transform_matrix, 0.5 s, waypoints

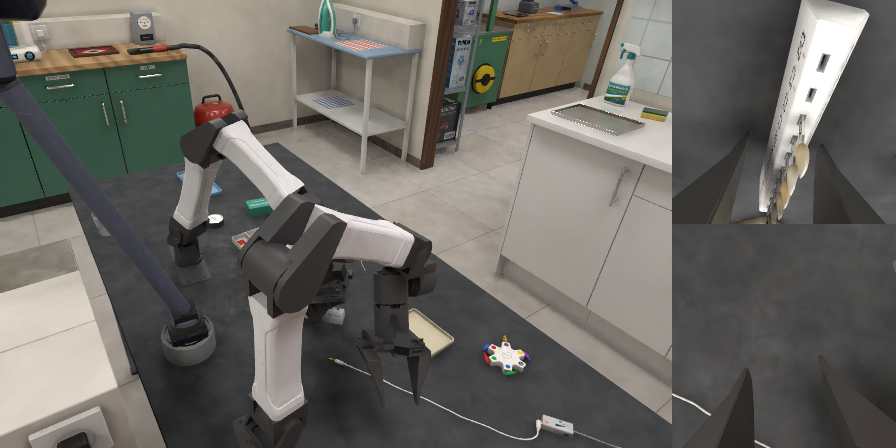R 262 -350 104, -18 -46 -87, -94 33 2, 52. L 268 -27 15, 24 -19 -95, 63 78 1, 52. Camera -62 -728 727, 40 75 -53, 89 -45 3
right matrix: -0.280 -0.944 -0.175 0.262 -0.827 0.330 -0.455 -0.350 0.488 0.017 -0.873 0.104; gripper: 0.052
left matrix: -0.738 0.631 0.240 0.268 0.602 0.776 -0.188 -0.027 -0.305 0.006 -0.952 0.015; gripper: 0.052

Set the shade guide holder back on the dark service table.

right matrix: -0.280 -0.944 -0.176 0.262 -0.827 0.330 -0.455 -0.351 0.488 0.018 -0.873 0.104
left matrix: -0.738 0.631 0.240 0.267 0.603 0.776 -0.186 -0.028 -0.303 0.007 -0.953 0.013; gripper: 0.024
